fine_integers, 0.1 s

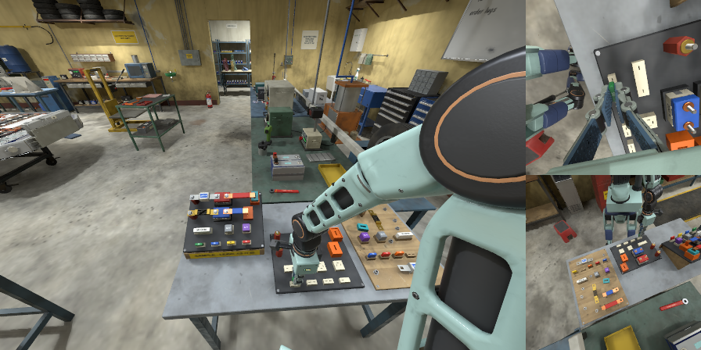R 296 164 64, 0 0 -100, 90 44 0, 8. Base. Camera 1 168 691, 75 30 -59, 37 -93 0
29641,16350,6354,16678,26586,-44,768,0,0,0

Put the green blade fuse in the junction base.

29603,16444,5854,16792,26541,24,46,3,-1,0
